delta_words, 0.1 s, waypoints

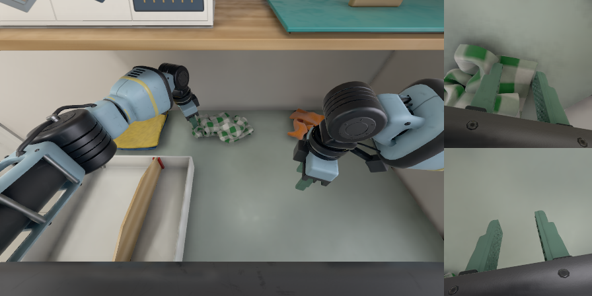R 200 379 202, 1 100 0, -32 0 -95, 40. L -115 472 497, 14 99 8, -47 0 88, 37. Base. Head 0 52. Camera 1278, 0 79 61, 100 0 0

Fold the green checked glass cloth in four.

R left 1 L right 3 down 8 away 2 cw 1 tipleft 1 B500500500
